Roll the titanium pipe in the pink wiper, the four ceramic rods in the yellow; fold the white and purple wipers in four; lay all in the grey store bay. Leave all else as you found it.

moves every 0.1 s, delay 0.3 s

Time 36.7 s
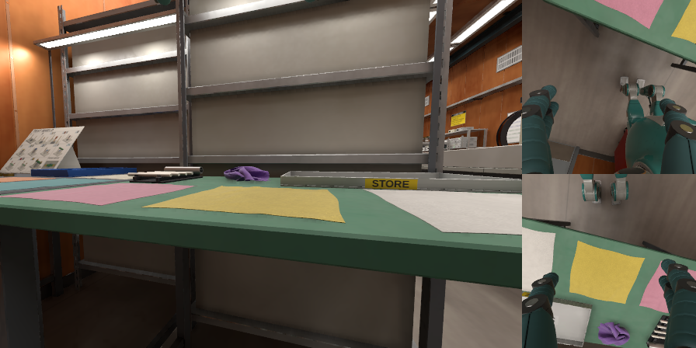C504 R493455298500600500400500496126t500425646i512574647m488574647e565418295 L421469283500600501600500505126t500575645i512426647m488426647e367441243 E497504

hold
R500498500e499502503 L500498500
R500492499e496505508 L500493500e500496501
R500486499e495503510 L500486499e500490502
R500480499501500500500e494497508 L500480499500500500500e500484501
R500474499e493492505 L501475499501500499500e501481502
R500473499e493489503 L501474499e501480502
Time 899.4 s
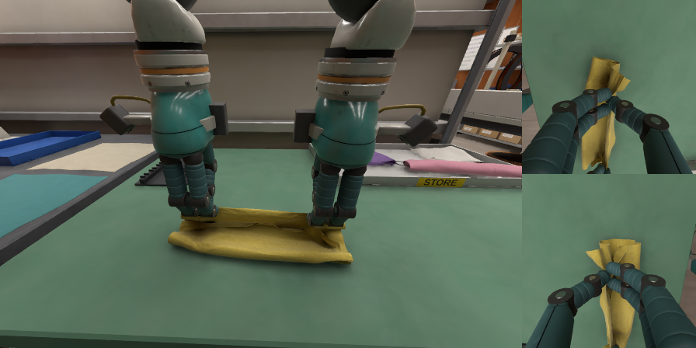C526 R521539298501599512493512401000t500493646i512504647m488505647e589452279 L481537301501599512505488599000t500506646i512495647m488495647e421439278 E500526

R501503489503500500500 L500503489503500500500e504495499
R500503489503500500500 L500504489
R500503489 L500504489502500500500
R500504490502500500500 L500505489502500500500
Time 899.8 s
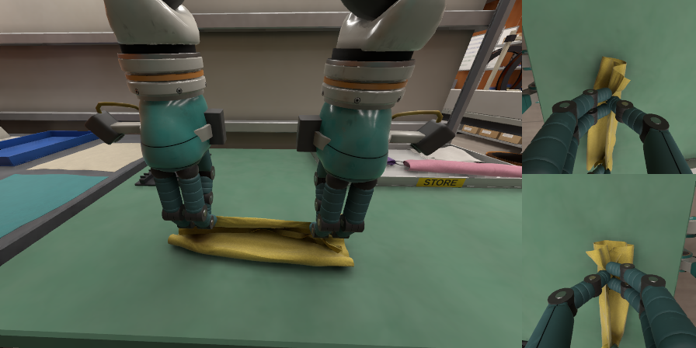C526 R521539294502599516494516401000t500493646i512504647m488505647e589452278 L481538296501599516505484599000t500506646i512495647m488495647e421438277 E500526

R500504490502500500500 L500505490502500500500
R500504490502500500500 L500505490502500500500
R500505490 L500506490502500500500
R500505490502500499500 L500506490502500500500
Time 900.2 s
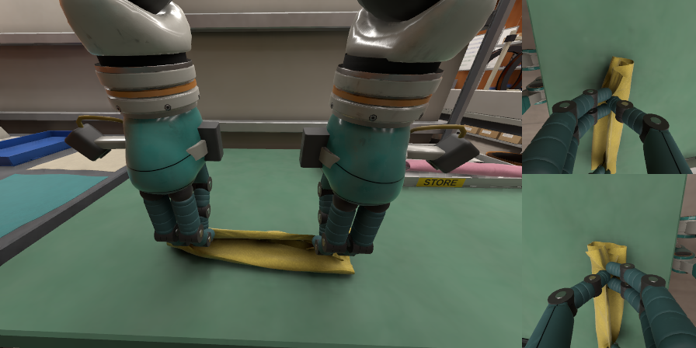C526 R521541290501598519494519402000t500493646i512504647m488505647e589453279 L481540292501598519505481598000t500506646i512495647m488495647e422437277 E500526

R500505490 L500505490502500500500
R500505489501500500500 L500505490502500500500
R500504489501500500500 L500506490502500500500
R500504490502500500500 L500506490
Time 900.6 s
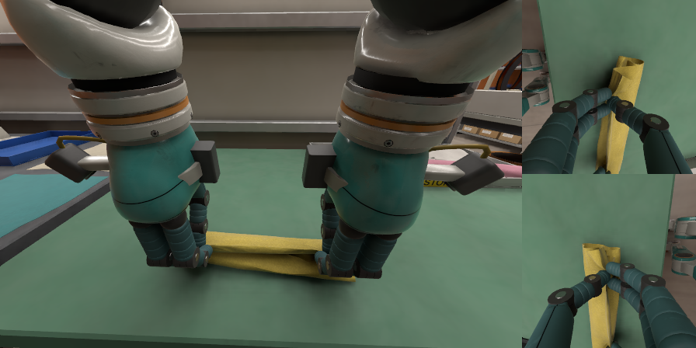C526 R521543285502597522494522403000t500493646i512504647m488505647e588454279 L481543287501598522505478597000t500506646i512495647m488495647e423439278 E500526

R500504491502500500500 L499505490501500500500e505502501
R500503492 L499504492501500500500
R500502495501500500500 L500502495501500500500
R500502497 L500502497
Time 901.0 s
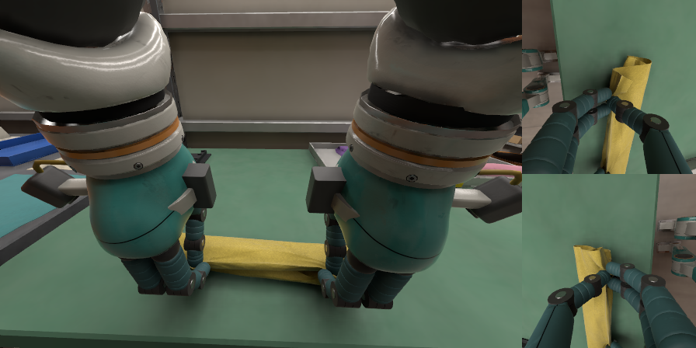C526 R521545281502597524494524403000t500493646i512504647m488505647e586456280 L481545283501597524505476597000t500506646i512495647m488495647e425440279 E500526

hold
hold
hold
hold
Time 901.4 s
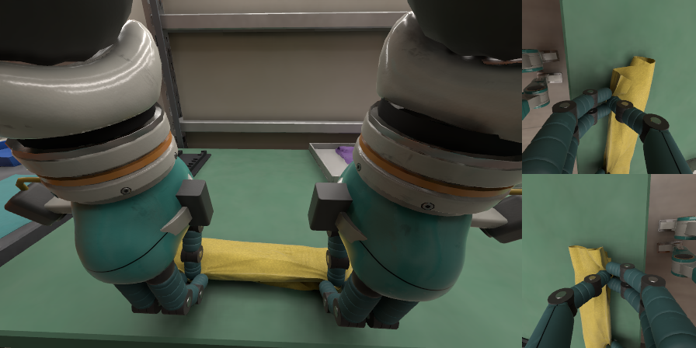C526 R521546279502597526494526403000t500493646i512504647m488505647e585457280 L481546281501597525505475597000t500506646i512495647m488495647e426441280 E500526

hold
hold
R501500498498500500500t500510495i500492496m500492496 L500500498499500500500t500489495i500509496m500509496
R501500496496500500500t500502498i500500498m500499498 L500501496496500500500t500498498i500501498m500501498
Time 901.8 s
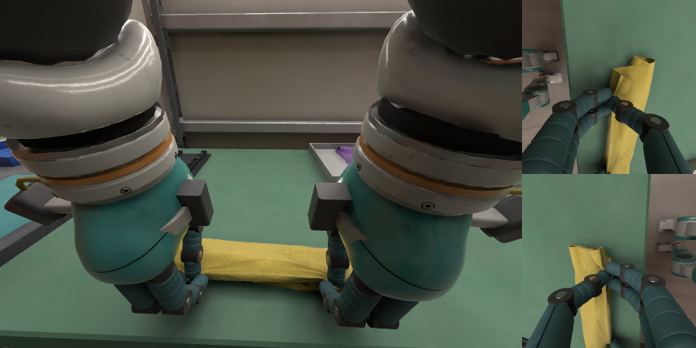C526 R521546279502597525494526403000t500493646i512504647m488505647e585457280 L481546281501597525505475597000t500506646i512495647m488495647e426441279 E500526

R500501495494500500500t500493499i500509499m500508499 L500501495494500501500t500508499i500492499m500492499
R500501494493500500500t500489500i500512500m500512500 L500501494494500501500t500512499i500488499m500488499
R500501494493500501500t500488501i500512500m500512500 L500501494493500500500t500512500i500488500m500488500
R500501494494500501500t500493500i500507500m500507500 L500501494493500500500i500493500m500493500
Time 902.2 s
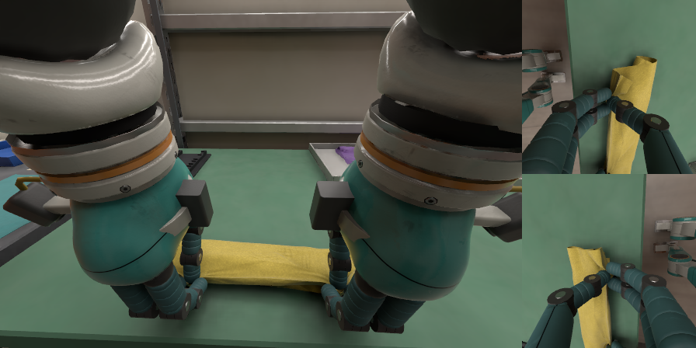C526 R521546278502598522494522403000t500493645i512505647m488506647e586457280 L481546280501598521505479598000t500506646i512495647m488495647e426441279 E500526

R500501494494500500500t500498500e501498500 L500501493494500500500t500502500e501498500
R500501493495500500500e500498500 L501501492495500500500
R500501492496500500500 L501501493495500500500
R500500492496500501500 L500500493496500500500
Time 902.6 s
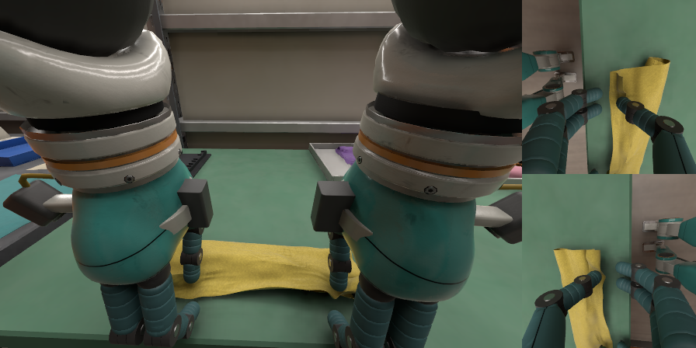C526 R521547275501599512494512401018t500482645i512517646m488517646e587457280 L481547277500599512505488599018t500518645i512483646m488483646e425441279 E500526

R500497494496500501500 L500497494496500500500
R500493496497500500500 L500492495497500500500
R499488498497500500500 L500488498498500500500
R500485501497500500500 L500485501498500500500
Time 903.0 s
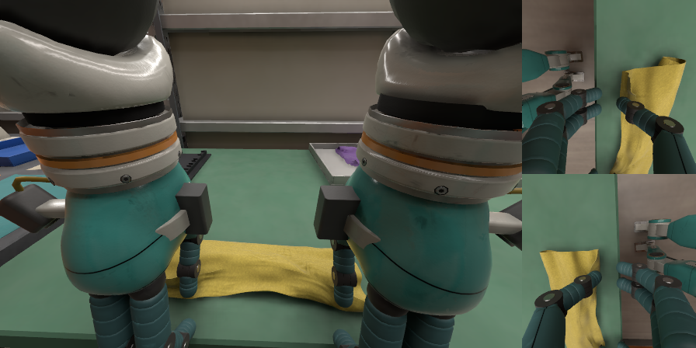C526 R521547272501600505494505400018t500482645i512517646m488517646e588457280 L481547273500600505505495600018t500518645i512483646m488483646e425441279 E500526

R500484505498500500500 L500484505497500500500
R500486507498500500500 L500486507
R500492505 L500492505
R500498502 L500498502499500501500
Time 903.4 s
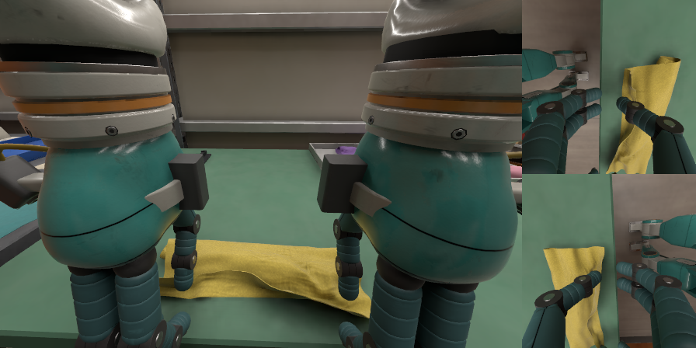C526 R521541271501600501494501400018t500482645i512517646m488517646e589454279 L481541273500600502505498600018t500518645i512483646m488483646e423438278 E500526

hold
hold
R503501503500500501500t500495500i500504500m500505500 L497501503500500498500t500505500i500495500m500495500
R506502506500500503500t500487500i500513500m500513500 L493501507500500496500t500513500i500487500m500486500
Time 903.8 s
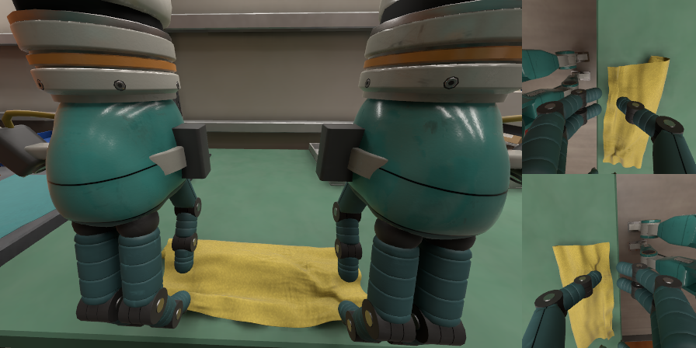C526 R521538273500600500494500400018t500482645i512517646m488517646e590452278 L481538275500600500505500600018t500518645i512483646m488483646e421437277 E500526

R509502510501500505500t500479500i500521500m500521500 L489502512500500495500t500520500i500480500m500480500
R511502512501500506500t500479500i500522500m500521500 L487503515500500494500m500483500
R511503512500500506500t500485500m500515500 L486503515500500494500t500510500
R511503512500500507500 L485503515500500494500e476504491
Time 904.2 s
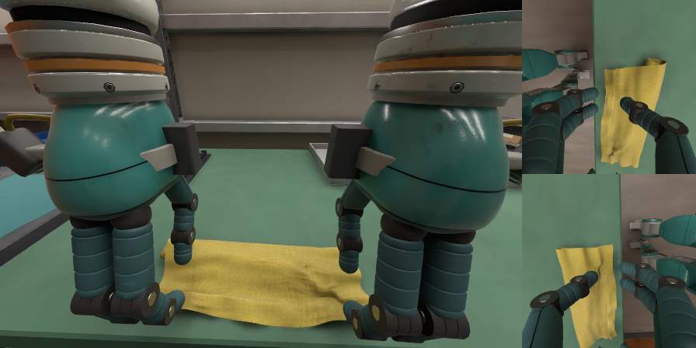C526 R523539275497600500494499400033t500474645i512524646m488524647e593452277 L479539277503600499505500600033t500526645i512476646m488476646e418437276 E500526

R511503513501500507500 L486503515500500493500
R512503513501500506500 L487502515500500493500
R512503513501500506500 L486502515500500493500
R511503512500500506500 L486503515500500494500
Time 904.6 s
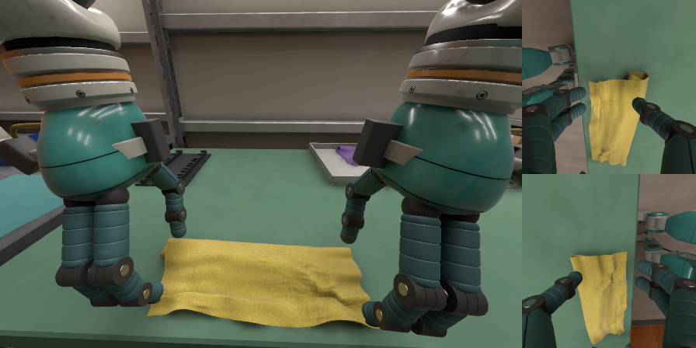C526 R527540280487599500494500400069t500456646i512542646m488542647e603454272 L473540283513599499505500600059t500539645i512463646m488462646e408440273 E500526

R509502509500500505500 L489502512500500495500
R506501506501500504500 L493501508500500496500
R503501504 L497501503
R501501501500500500500 L499501501
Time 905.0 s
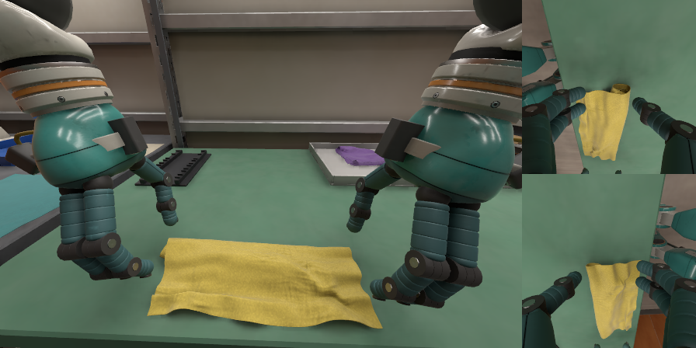C526 R532541285479598501494500400070t500456646i512543646m488543647e611456266 L468541290522598499505500600060t500539645i512463646m488462646e398444268 E500526

R500500500
hold
hold
R497500500500500498500t500503500i500498500m500498500e494496504 L503499500500500502500t500499500i500501500m500501500
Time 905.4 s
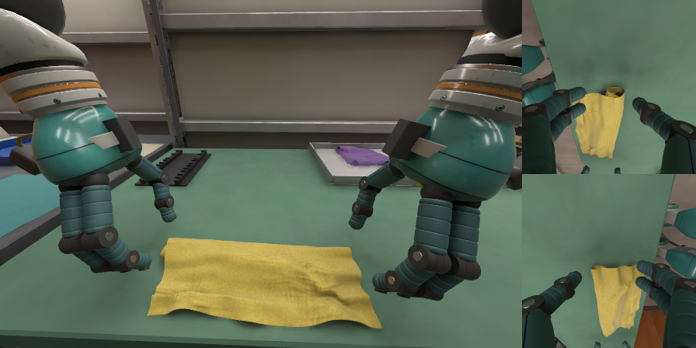C526 R533541287476597502494500400070t500456646i512543646m488543647e613457264 L466541291525597499505500600060t500539645i512463646m488462646e395445267 E500526

R495500500499500496500t500507500i500494500m500495500e488495509 L506499500500500504500t500491499i500507500m500507500
R492500501499500494500t500503500i500497500m500498500 L509500501500501506500t500497500i500503500m500503500
R490502501499500491500t500499500i500500501 L511502501499501508500t500492499i500507499m500507499
R489500501499500490500i500502500m500501500 L512501501500500510500t500482496i500515497m500515497
R490501500498501489500t500498500 L512502501500500511500t500500501i500500501m500501500
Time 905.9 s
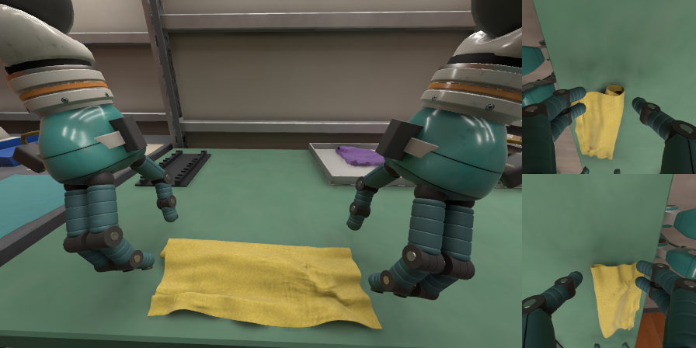C526 R532541287479598501494500400066t500458646i512541646m488541647e611456266 L468541291522598499505500600056t500537645i512464646m488463646e397444268 E500526

R491503500499501490500m500501500 L511504500500500510500i500496501
R492505500499500493500 L510504500500501508500t500510502
R494505501500500496500 L507504500m500496501
R497504501500500499500 L504504500500500501500t500502500
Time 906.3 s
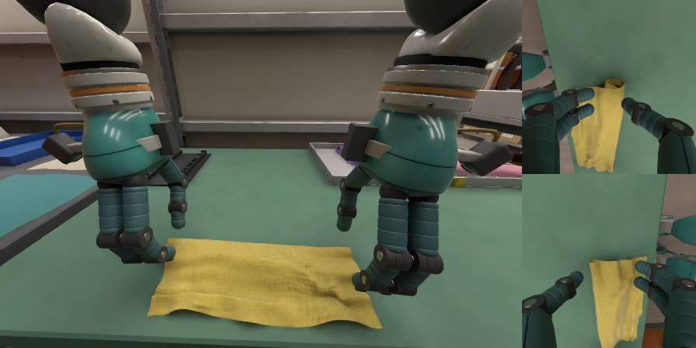C526 R528542287493600499494499400065t500458646i512541647m488540647e600455274 L472542292508600498506501600032t500524643i512475645m488474645e409443274 E500526

hold
hold
hold
R500503500 L500503500
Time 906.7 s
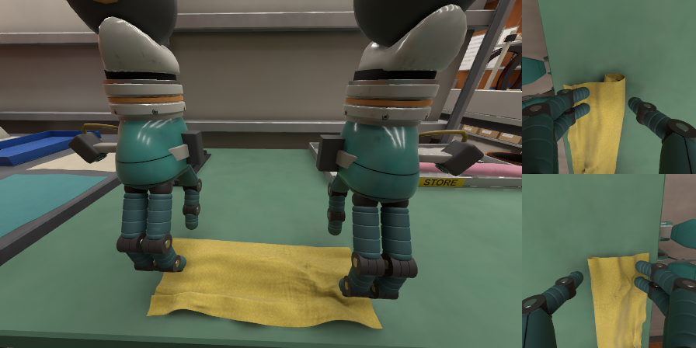C526 R526544287500600498494498400066t500458646i512541646m488541647e593455277 L475544292501600498506502600049t500534645i512467646m488467647e416443277 E500526

R500505500 L500506500
R500506500 L500507500
R500506500 L500506500
R500506499 L500506500
